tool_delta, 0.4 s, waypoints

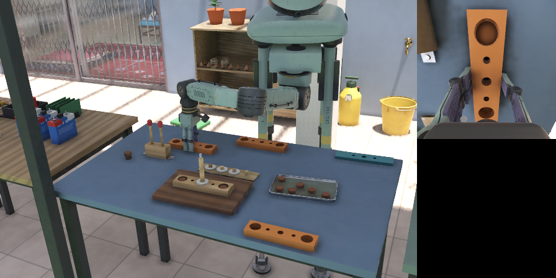R -115 805 1719, 0 100 0, 45 0 89, 52. Base. Camera 826, -2 42 91, 100 6 0

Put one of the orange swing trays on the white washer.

R494491357500500500494 B500500500
